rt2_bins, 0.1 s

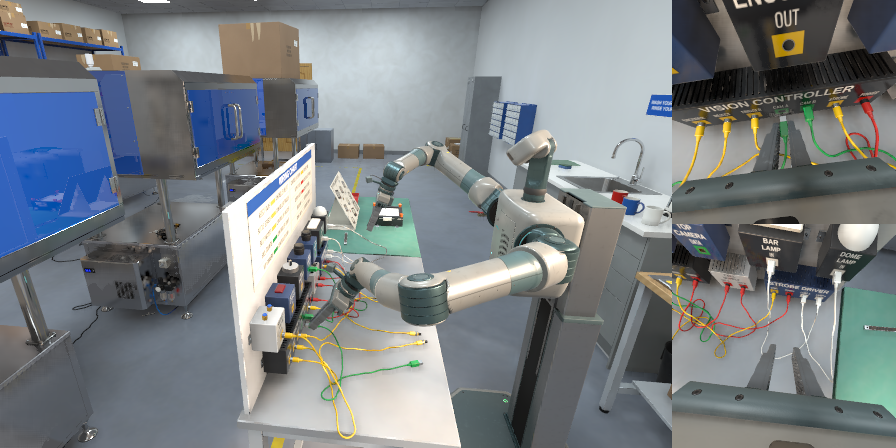R 574 -305 1056, 34 0 -94, 0 -100 0, 30. L 736 179 887, 61 0 -79, 0 -100 0, 15. Base. Camera 542 1183 1623, 11 -93 -35, -99 -12 0

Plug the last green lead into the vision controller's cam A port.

0 128 128 128 128 128 128 195 130 128 129 128 128 128 254 128 128 128
